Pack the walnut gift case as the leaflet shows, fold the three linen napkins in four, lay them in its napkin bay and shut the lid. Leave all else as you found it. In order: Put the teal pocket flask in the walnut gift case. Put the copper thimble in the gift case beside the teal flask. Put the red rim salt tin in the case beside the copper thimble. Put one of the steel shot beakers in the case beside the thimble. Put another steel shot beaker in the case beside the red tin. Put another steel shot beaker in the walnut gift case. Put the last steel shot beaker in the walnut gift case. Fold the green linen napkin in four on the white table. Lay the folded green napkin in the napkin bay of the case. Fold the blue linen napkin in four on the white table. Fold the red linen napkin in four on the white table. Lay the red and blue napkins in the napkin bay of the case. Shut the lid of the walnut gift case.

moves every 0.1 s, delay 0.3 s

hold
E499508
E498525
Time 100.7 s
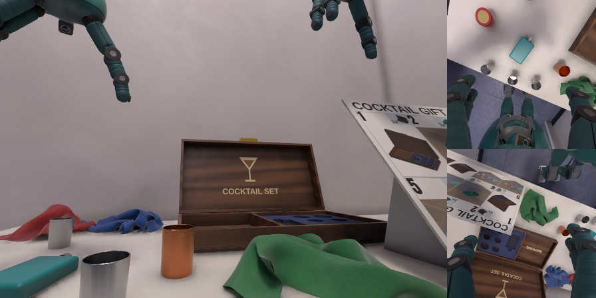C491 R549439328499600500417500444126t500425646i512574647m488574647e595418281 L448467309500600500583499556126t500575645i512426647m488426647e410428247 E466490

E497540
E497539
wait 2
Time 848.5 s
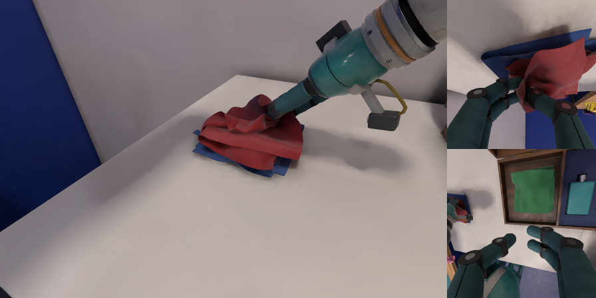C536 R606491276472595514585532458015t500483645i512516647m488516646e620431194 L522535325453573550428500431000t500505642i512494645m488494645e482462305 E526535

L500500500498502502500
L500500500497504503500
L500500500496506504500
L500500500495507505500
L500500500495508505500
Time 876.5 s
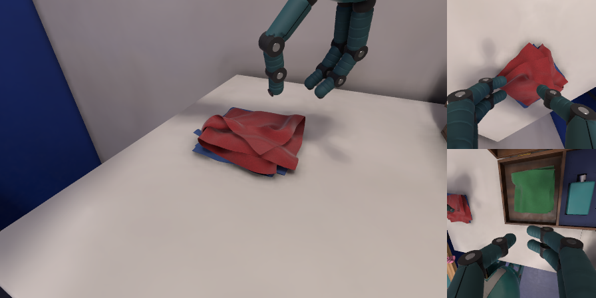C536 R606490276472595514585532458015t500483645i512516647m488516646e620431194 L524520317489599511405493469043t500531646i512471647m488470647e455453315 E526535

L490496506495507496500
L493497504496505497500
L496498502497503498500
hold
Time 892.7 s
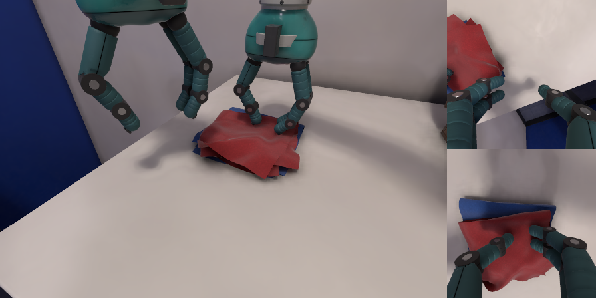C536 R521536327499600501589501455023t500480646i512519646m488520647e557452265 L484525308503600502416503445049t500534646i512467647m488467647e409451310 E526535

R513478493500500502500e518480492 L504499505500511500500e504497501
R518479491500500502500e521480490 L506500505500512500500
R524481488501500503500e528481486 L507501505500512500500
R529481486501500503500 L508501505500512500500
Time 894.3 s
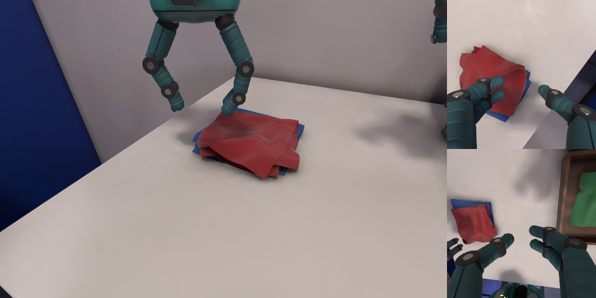C536 R564504305484598509588518456022t500480646i512519646m488520647e603428232 L497526316502600499400502509049t500534646i512467647m488467647e422454315 E526535

R535490484500500503500 L513505504500508500500
R535491483500500503500 L513505504500507500500
R534491483501500502500e512500474 L513505504500507500500
R534490483501500502500 L513505504501508500500
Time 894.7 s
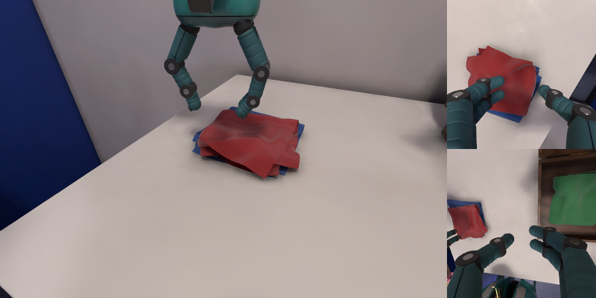C536 R579499298480597511587522456022t500480646i512519646m488520647e611429220 L502528318502600499403502522049t500534646i512467647m488467647e428456316 E526535

R534490484501500503500 L512505503501508499500
R534491484501500503500 L512506503500507500500
R532491485501500502500 L512505504500507500500
R527492487501500502500 L511503503500506500500
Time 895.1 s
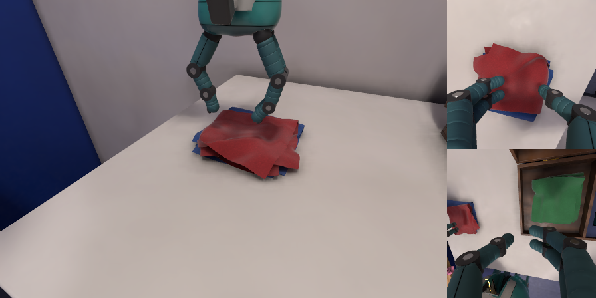C536 R594495291477596512586526457022t500480646i512519646m488520647e617430209 L508530319502600499406502533049t500534646i512467647m488467647e434458317 E526535

R521494490 L508503502500505500500
R514496493500500501500 L505502501
R509498496 L503501501500502500500
hold
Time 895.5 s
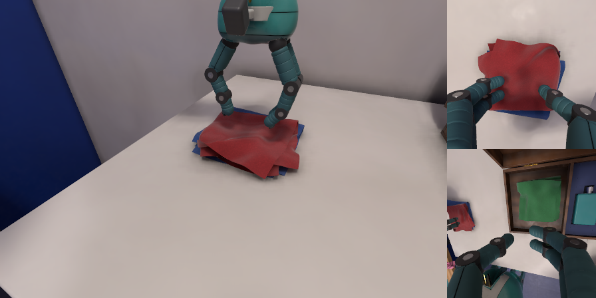C536 R606491284473595514585531457022t500480646i512519646m488520647e619432202 L512532321501600499409502542049t500534646i512467647m488467647e438460317 E526535

R501500500
hold
hold
L500504500
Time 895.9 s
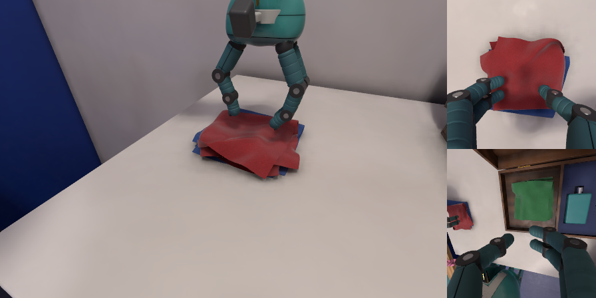C536 R610490283472595514585531457022t500480646i512519646m488520647e620433201 L514532321501600499410502544049t500534646i512467647m488467647e439460317 E526535

L500508501
L500511501
L501512501
L501512500
L500511500e501503500
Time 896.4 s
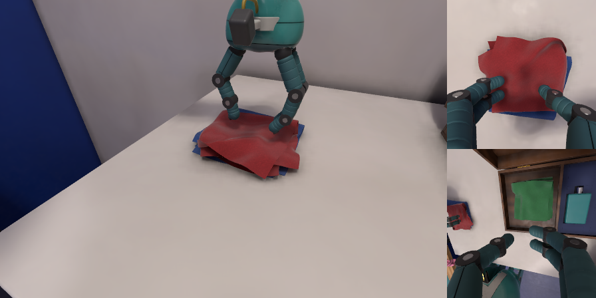C536 R610490283472595514585531457022t500480646i512519646m488520647e620433201 L514535321501600499410502544049t500534646i512467647m488467647e440462317 E526535

L500510501e501502500
L500508501
L500506500
L500504500
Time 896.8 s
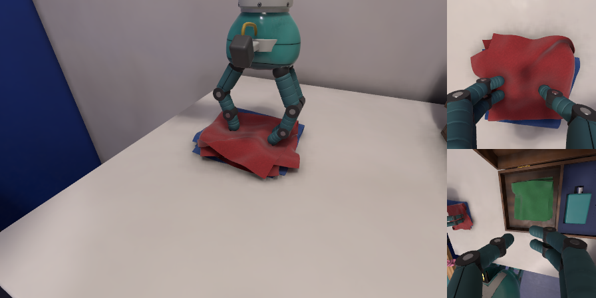C536 R610490283472595514585531457022t500480646i512519646m488520647e620432201 L514540322501600499410502544049t500534646i512467647m488467647e440464317 E526535

L500503500
hold
Li500499500
hold
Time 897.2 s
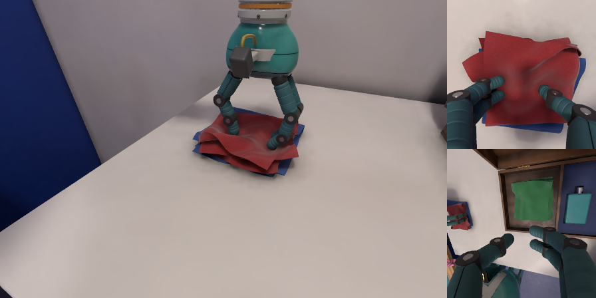C536 R610490283472595514585531457022t500480646i512519646m488520647e620432201 L514542322502600499410502544049t500534646i512468646m488467647e441465317 E526535

Lt500501500
L500502499
hold
L498502500500500500500i500498501
L497502501
L496502502
L494502503m500499500
L493502503i500499500
L492502504
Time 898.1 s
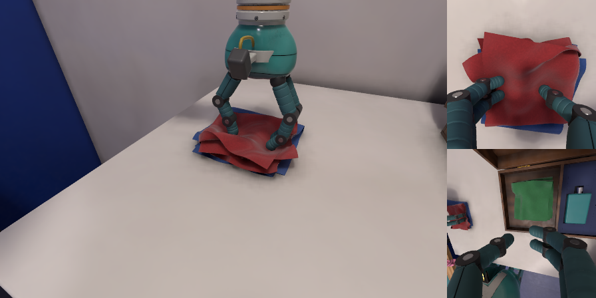C536 R610490283472595514585531457022t500480646i512519646m488520647e620433201 L513542322502600499410502544050t500534646i512467647m488467646e440465317 E526535

L491502504i500501500
L490501504
L490501504t500501500i500502500
L491502504
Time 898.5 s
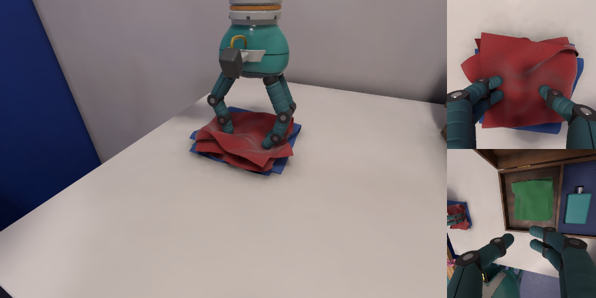C536 R610490283472595514585531457022t500480646i512519646m488520647e620433201 L511542323502600499410502544051t500534645i512465647m488466646e437465317 E526535

L492502504i500502500m500501501
L492501504
L493501503i500502500
L495502502m500501500
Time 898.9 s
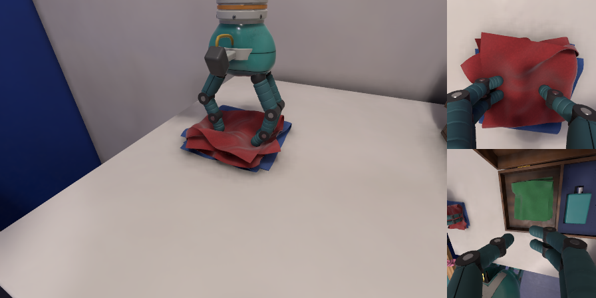C536 R610490283472595514585531457022t500480646i512519646m488520647e620432201 L507542325502600499410502544051t500534645i512466647m488466646e434465317 E526535

Li500502500
hold
Lt500501500
Li500502499
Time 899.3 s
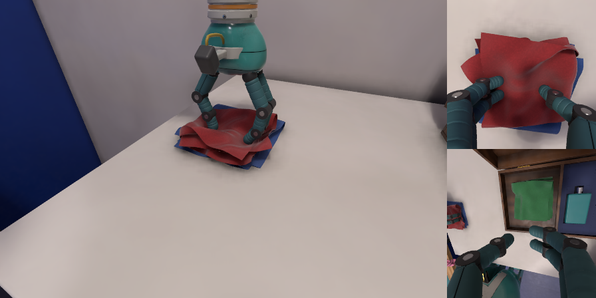C536 R610490283472595514585531457022t500480646i512519646m488520647e620432201 L505542326502600499410502544050t500534645i512466647m488467647e432464317 E526535

Lm500501499
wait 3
L498501501i500500501
L496501502
L495501502i500499501
L493501503
L491501504m500499501
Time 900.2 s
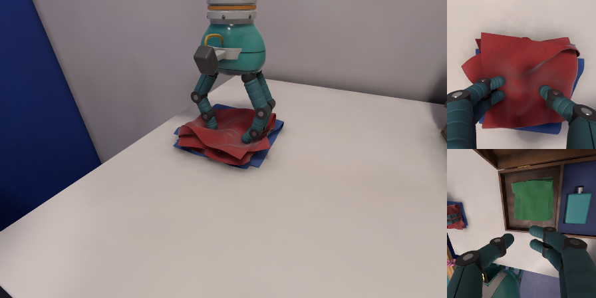C536 R610490283472595514585531457022t500480646i512519646m488520647e620432201 L505542326502600499410502544050t500534645i512468646m488468646e432464317 E526535

L490501505
L490502505
L489502505
L489501505t500501501
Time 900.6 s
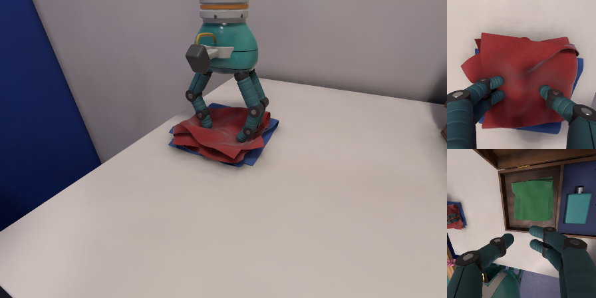C536 R610490283472595514585531457022t500480646i512519646m488520647e620432201 L502542328502600499410502544050t500534645i512467647m488467647e429464316 E526535

L489501505
L488502505t500500501i500501500
L488502505i500501499e492496498
L488501505m500501499
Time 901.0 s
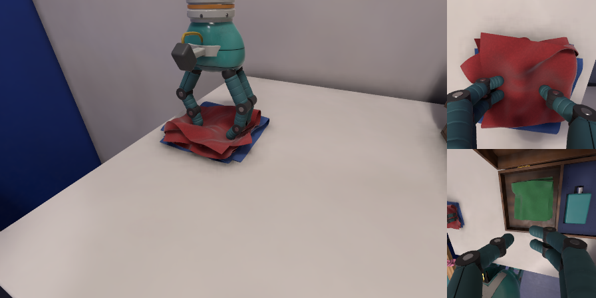C536 R610490283472595514585531457022t500480646i512519646m488520647e620433201 L498542330502600499410502544051t500534646i512466647m488467647e425464316 E526535

L488502506t500501500
L489502506i500501500
L489501506t500502500
L489501505
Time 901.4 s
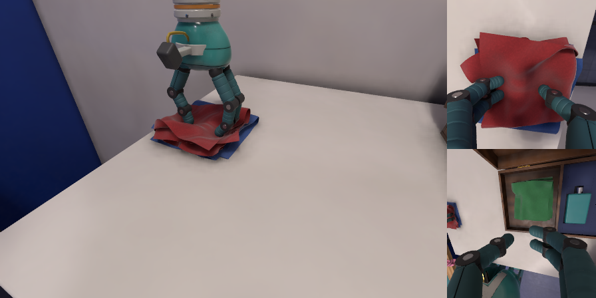C536 R610491283472595514585531457022t500480646i512519646m488520647e620433201 L493542332502600499410502544049t500534646i512467646m488467646e422463315 E526535

L490501505
L490501505m500500501
L491501504t500502500
L492501503
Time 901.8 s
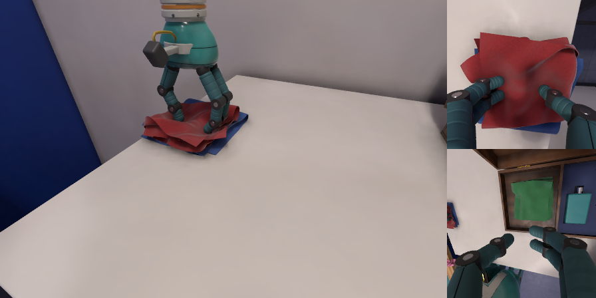C536 R610491283472595514585531457022t500480646i512519646m488520647e620433201 L489542334502600499410502544049t500534646i512467646m488468646e418462314 E526535

L494501503t500501499
L495501503m500499500
L496501502i500500501
hold
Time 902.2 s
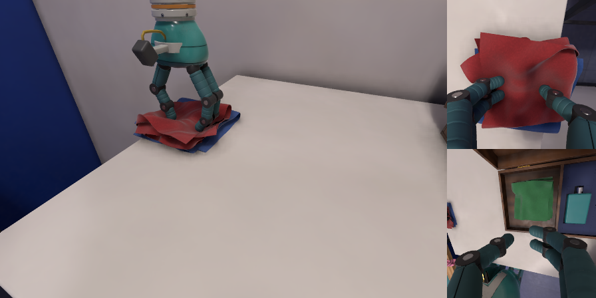C536 R610491283472595514585531457022t500480646i512519646m488520647e620433201 L485542336502600499410502544050t500535646i512467646m488467647e416462313 E526535

hold
Lt500500501
hold
hold
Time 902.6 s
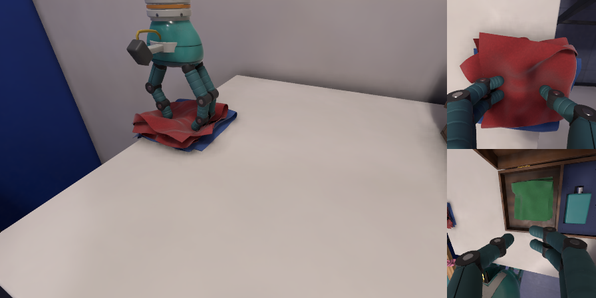C536 R610491283472595514585531457022t500480646i512519646m488520647e620433201 L484542336502600499410502544051t500535645i512467647m488467647e415462313 E526535

hold
hold
Li500501499m500501500
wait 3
L500499500
L500497500
L500494500
L500492500
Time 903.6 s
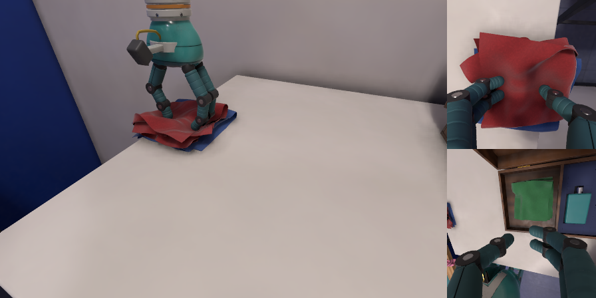C536 R610491283472595514585531457022t500480646i512519646m488520647e620433201 L484542336502600499410502544050t500534646i512467646m488467647e415462313 E526535

L500489500t500499500i500500501
L499487501499500499500
L497486502499500498500
L496487502499500498500
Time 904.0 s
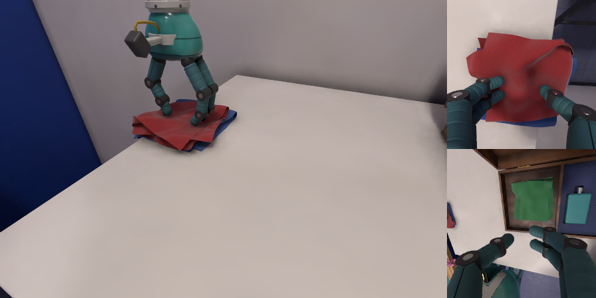C536 R610490283472595514585531457022t500480646i512519646m488520647e620433201 L484538336502600499410502544050t500535646i512467646m488467647e415460313 E526535

L498492501
hold
hold
R500500500
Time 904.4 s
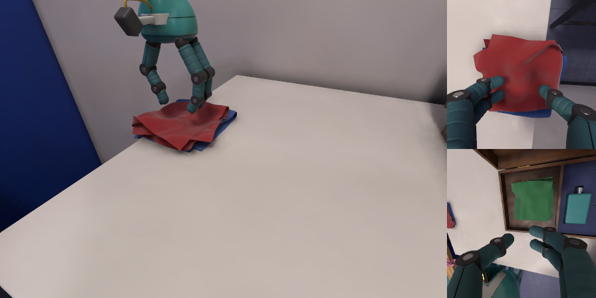C536 R610490283472595514585531457022t500480646i512519646m488520647e620433201 L483533337504600498411505544050t500534646i512467647m488467647e412458312 E526535

Lt500504500i500496500m500496500
L498499501499500498500t500512500i500488500m500488500
L496498502498500497500t500517500i500483500m500483500
L493496504497500495500
L491494506496500493500i500493499
